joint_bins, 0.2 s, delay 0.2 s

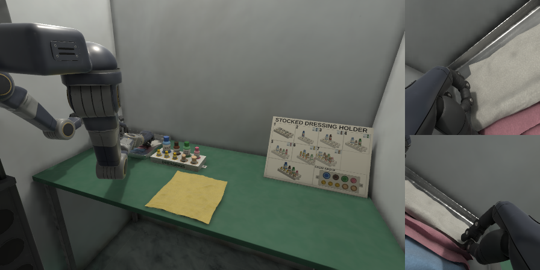R joints -36 30 11 50 -75 -23 77, 665 45 35, 58 7 -81, 81 5 59, 0, tips 13 41 123, 25 49 125, 6 58 123, -10 43 56, -22 42 51. L joints 6 47 4 40 4 -49 -12, 705 261 21, 2 0 -100, -100 0 -2, 74, tips 8 12 122, 19 -33 79, 4 -120 123, -10 -40 66, -22 -39 59. Torso joints 599. Base. Camera -319 -621 541, 89 29 -36, 32 -95 3

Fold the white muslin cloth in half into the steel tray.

128 128 128 128 128 128 128 0 128 128 128 128 128 128 128 128 128 128 128 128 128 128 128 128 128 128 128 128 128 128 184 128 128 128 128 128 128 128 136 130 128 128 128 128 128 128 128 128 128 128
